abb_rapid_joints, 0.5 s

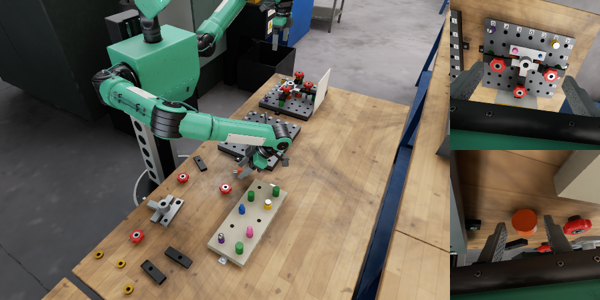R joints 98 7 -117 65 -62 108 14, 598 -94 29, -49 -38 -78, 62 -78 -1, 52. L joints 12 114 10 117 122 -98 39, 386 454 285, 0 -1 -100, -18 98 -1, 110. Torso joints 568. Base. Camera 1071 -683 824, -50 54 -67, 75 66 -4
T_ROB_R: MoveAbsJ [97.7,7.3,-116.8,64.7,-62.0,107.6,13.6], vmax, fine, tool0;
T_ROB_R: g_MoveTo 52.0;
T_ROB_L: MoveAbsJ [12.2,114.3,9.6,117.2,121.9,-97.5,39.2], vmax, fine, tool0;
T_ROB_L: g_MoveTo 110.0;
Set_torso [567.8];
Set_base [0.0,0.0,0.0];

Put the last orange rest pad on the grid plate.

T_ROB_R: MoveAbsJ [97.0,7.2,-117.0,64.7,-62.6,106.9,13.7], vmax, fine, tool0;
T_ROB_R: g_MoveTo 12.0;
T_ROB_L: MoveAbsJ [12.1,114.4,9.7,117.1,121.9,-97.5,39.1], vmax, fine, tool0;
Set_base [0.0,-0.2,0.0];
